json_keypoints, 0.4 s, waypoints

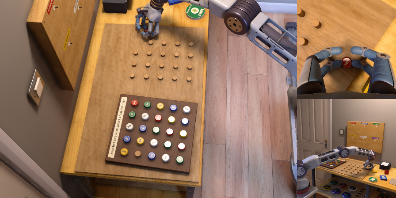R 1050 -359 19, 39 30 -87, 61 -80 0, 18, tips 18 -16 131, 18 18 131, -18 20 131, -18 -20 131. Base. Camera 821 720 1370, 11 -47 -88, -99 -11 -6
{"arm": {"points": [1003.1, -395.4, 122.7, 1038.7, -343.8, 18.6, 1061.7, -374.0, 18.5], "thumb": [18.4, -16.4, 131.1], "index": [18.4, 17.5, 130.9], "middle": [-18.4, 20.2, 130.9], "ring": [-18.4, -20.0, 131.1]}, "base": [0.0, 0.0, 0.000]}

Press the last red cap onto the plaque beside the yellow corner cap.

{"arm": {"points": [1003.3, -395.5, 130.6, 1043.0, -349.5, 26.6, 1057.2, -368.1, 26.4], "thumb": [18.4, -15.0, 126.0], "index": [18.4, 3.4, 122.0], "middle": [-18.4, 4.2, 121.7], "ring": [-18.4, -2.9, 121.9]}}
